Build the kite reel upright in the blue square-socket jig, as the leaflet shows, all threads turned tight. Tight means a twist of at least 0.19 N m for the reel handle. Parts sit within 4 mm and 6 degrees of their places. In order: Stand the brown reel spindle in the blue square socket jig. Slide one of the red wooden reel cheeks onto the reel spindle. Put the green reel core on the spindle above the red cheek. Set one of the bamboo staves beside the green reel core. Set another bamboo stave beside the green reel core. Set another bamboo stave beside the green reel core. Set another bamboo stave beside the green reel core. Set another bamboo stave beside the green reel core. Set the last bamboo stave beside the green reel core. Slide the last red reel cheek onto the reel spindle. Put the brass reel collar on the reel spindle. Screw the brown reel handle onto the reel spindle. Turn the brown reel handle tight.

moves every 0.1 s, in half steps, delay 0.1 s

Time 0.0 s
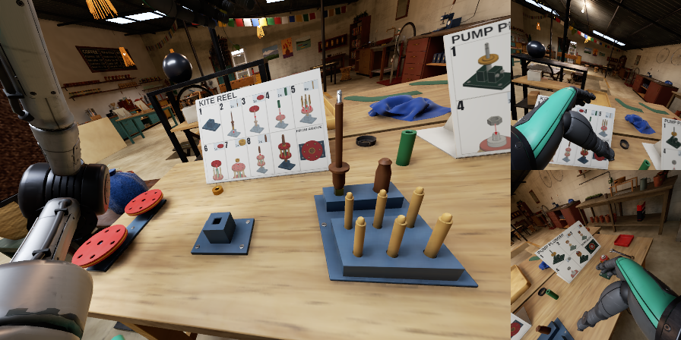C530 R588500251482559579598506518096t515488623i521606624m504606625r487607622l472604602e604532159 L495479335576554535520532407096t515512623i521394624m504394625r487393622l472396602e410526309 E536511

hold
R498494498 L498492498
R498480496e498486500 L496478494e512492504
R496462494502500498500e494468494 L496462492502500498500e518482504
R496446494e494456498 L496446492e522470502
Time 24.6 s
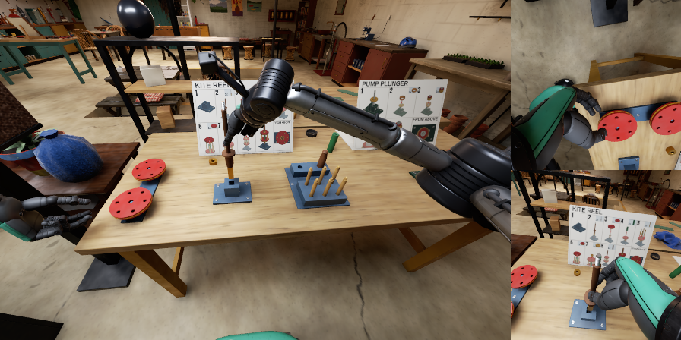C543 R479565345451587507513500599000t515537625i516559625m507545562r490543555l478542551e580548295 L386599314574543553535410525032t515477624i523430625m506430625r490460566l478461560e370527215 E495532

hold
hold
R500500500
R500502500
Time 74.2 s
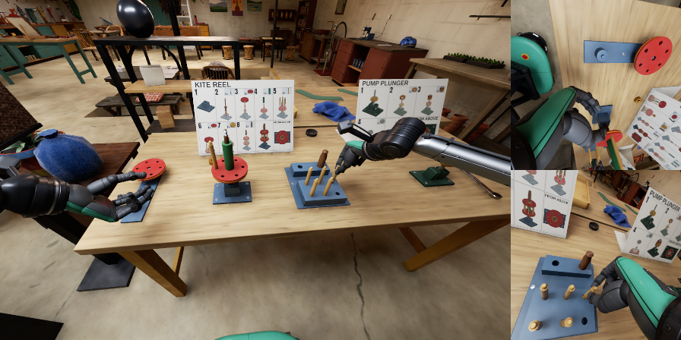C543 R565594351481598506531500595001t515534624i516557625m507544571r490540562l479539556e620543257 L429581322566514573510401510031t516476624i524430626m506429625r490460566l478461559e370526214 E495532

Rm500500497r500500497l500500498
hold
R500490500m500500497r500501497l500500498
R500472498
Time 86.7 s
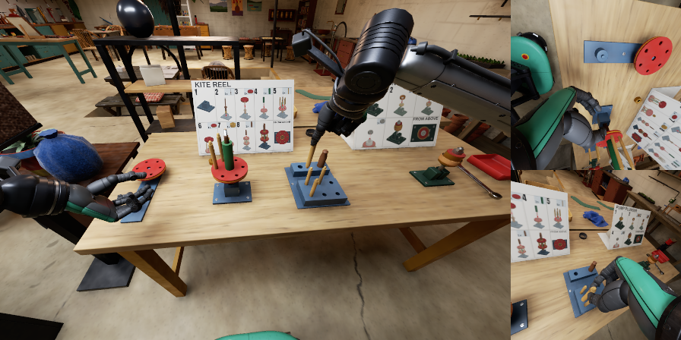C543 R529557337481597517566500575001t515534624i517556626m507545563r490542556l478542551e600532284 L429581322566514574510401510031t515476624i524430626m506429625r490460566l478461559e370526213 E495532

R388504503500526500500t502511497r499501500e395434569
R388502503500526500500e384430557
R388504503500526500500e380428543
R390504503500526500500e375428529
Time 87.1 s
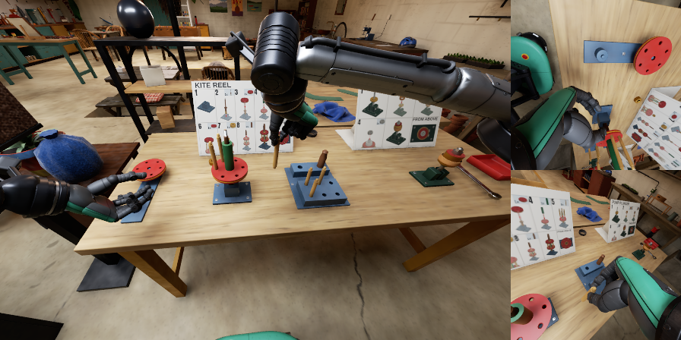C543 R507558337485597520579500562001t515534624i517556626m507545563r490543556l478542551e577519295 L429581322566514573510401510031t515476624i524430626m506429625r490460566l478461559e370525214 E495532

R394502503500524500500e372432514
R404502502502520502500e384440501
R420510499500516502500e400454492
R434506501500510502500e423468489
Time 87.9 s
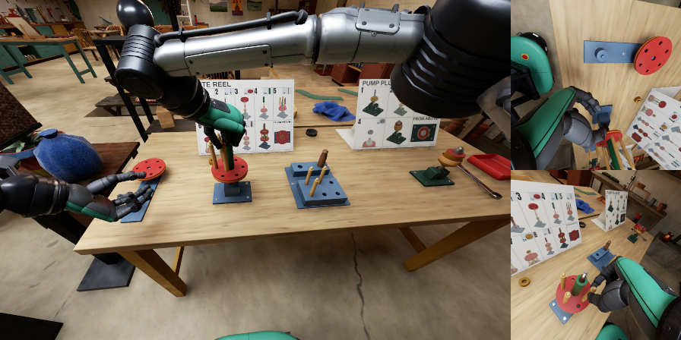C543 R478561337488597523588499547001t515534624i517556626m507545563r490543556l478542551e544506294 L429581322566514573510401510031t515476624i524430626m506429625r490460566l478461559e370525213 E495532

R488504499
hold
hold
hold
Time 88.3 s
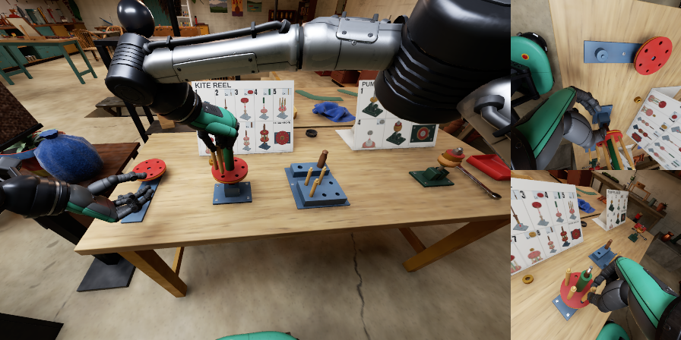C543 R476563337489597523588499547001t515534624i517556626m507545563r490543556l478542551e540507294 L429581322566514573510401510031t515476624i524430626m506429625r490460566l478461559e370526214 E495532

R500502500
R500506500500500502500
R502508498
R502508498
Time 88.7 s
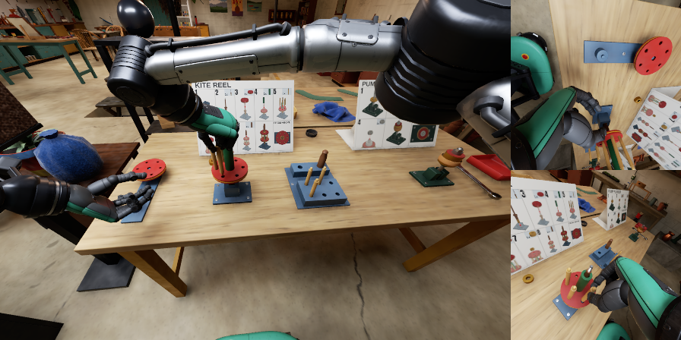C543 R476564336488597523588500547001t515534624i517556626m507545563r490543556l478542551e541507294 L429581322566514573510401510031t515476624i524430626m506429625r490460566l478461559e370526214 E495532

R502508500500500502500
R502508500
Rt503511497i501489497
hold
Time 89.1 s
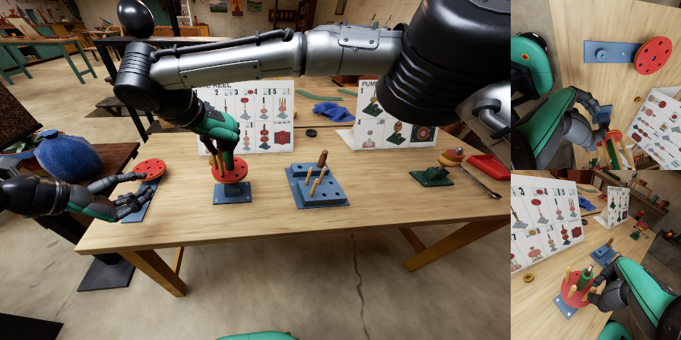C543 R476565336487596523588501547001t515534624i516556626m507545563r490543556l478542551e541508295 L429581322566514573510401510031t515476624i524430626m506429625r490460566l478461559e370526214 E495532

hold
hold
hold
R502500500
R504502502
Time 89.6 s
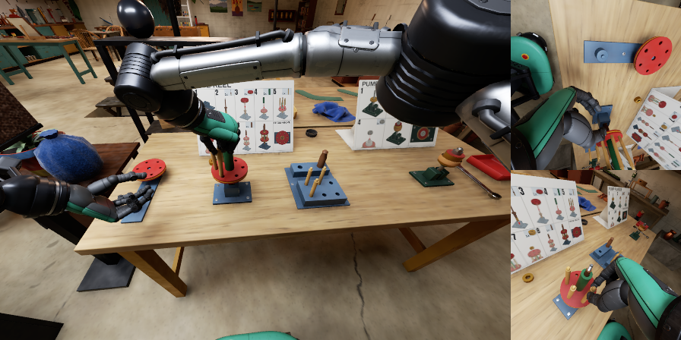C543 R476565336487596523588501547001t516534625i516556626m507545563r490543556l478542551e542508295 L429581322566514573510401510031t515476624i524430626m506429625r490460566l478461559e370526214 E495532

R504506502
R502508500
R500506500t500511496i502489496
R498504500t500508497i501492497
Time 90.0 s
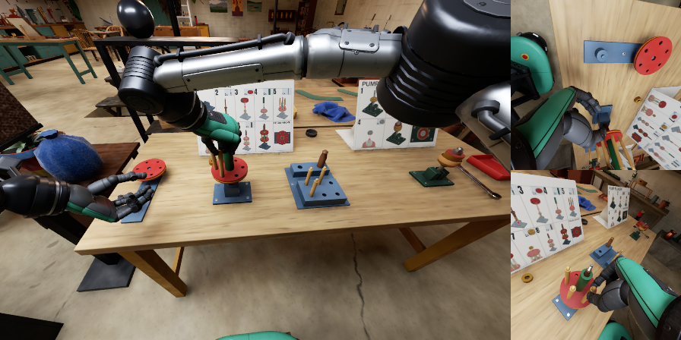C543 R477566337487596523588501547001t516534625i516556626m507545563r490543556l478542551e542509295 L429581322566514573510401510031t515476624i524430626m506429625r490460566l478461559e370526214 E495532

Rt500503499i500497499
Rt501500500i500501500
Rt501499500i500501500
Rt501498500i500502500
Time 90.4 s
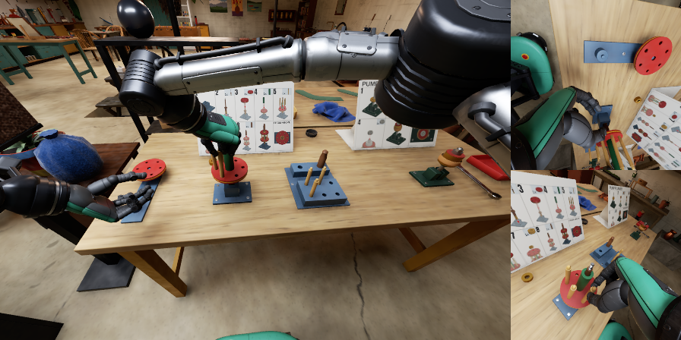C543 R476567337487596523588501547003t516533624i516557626m507545563r490543556l478542551e542509295 L429581322566514573510401510031t515476624i524430626m506429625r490460566l478461559e370526214 E495532

Rt500498500i499502500
Rt500495500i499507500m500500502r500499501l500499501
Rt499494500i499508499m500501504r501497503
Rt499497500m500499505r500498506l501498505
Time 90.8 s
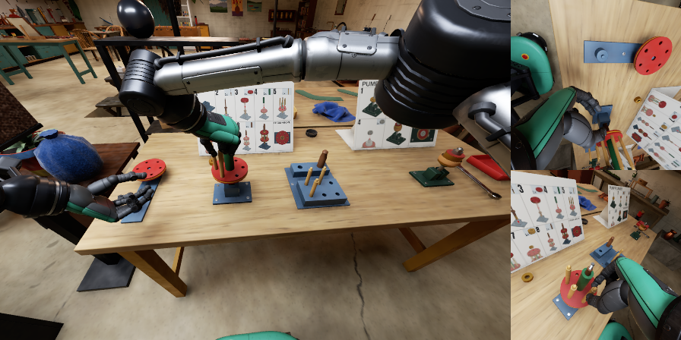C543 R476567337487596523588501547009t516529625i515562626m507545564r490542556l478542551e542509295 L429581322566514573510401510031t515476624i524430626m506429625r490460566l478461559e370526214 E495532

Rt499500500i500502500m500498507l501499503
Rr500500503l501499505
Rm500499504r500500502l500499504
Rr500500502l500499504
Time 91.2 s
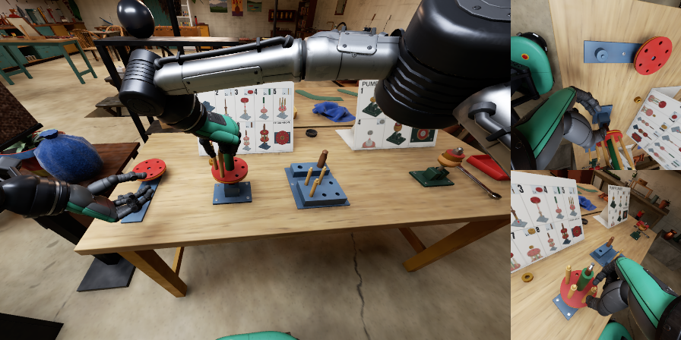C543 R476567337487596523588501547012t515528625i515566626m507543572r490540562l479540556e542509295 L429581322566514573510401510031t515476624i524430626m506429625r490460566l478461559e370526214 E495532

R502498500i500500499m500500502r500500502
R502496498r500500502
R500484498r500500502
R500472496t500498500i500503500
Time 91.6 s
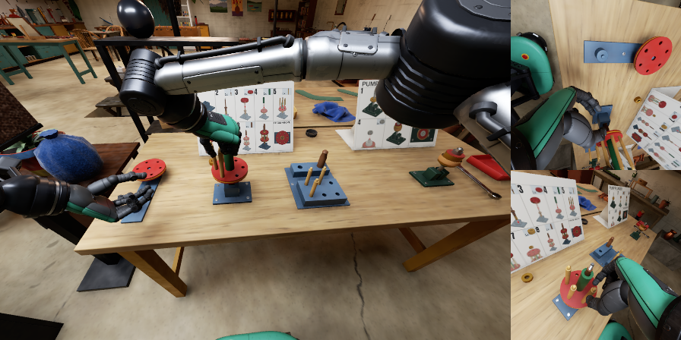C543 R477566336487596523588501547011t515528625i515565625m507543574r490540565l478539559e542508295 L429581322566514573510401510031t515476624i524430626m506429625r490460566l478461559e370526214 E495532

R504468498500496500500
R514476499500492500500
R530490503500484502500
R544504506500476502500
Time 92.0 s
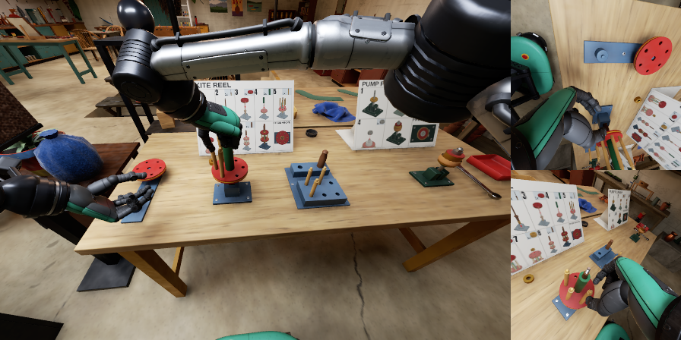C543 R478561336486596522587501550015t515526625i515568625m507543574r490540566l478539559e547506295 L429581322566514573510401510031t515476624i524430626m506429625r490460566l478461559e370526214 E495532

R560514509500468502500e586494494
R568516509502464502500
R572516509502462502500
R572516509502460502500
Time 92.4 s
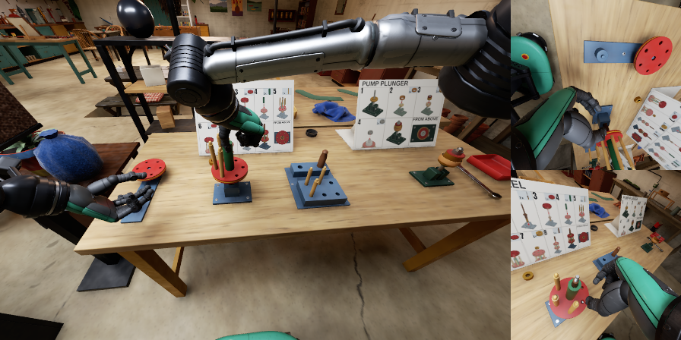C543 R490564338480596519573502568015t515526625i515568625m507543574r490540566l478539559e566506293 L429581322567514573510401510031t516476624i524430626m506429625r490460566l478461559e370526214 E495532

R573518511500460502500
R573518511500460502500
R573518511502462502500e596524456
R573516511502462502500
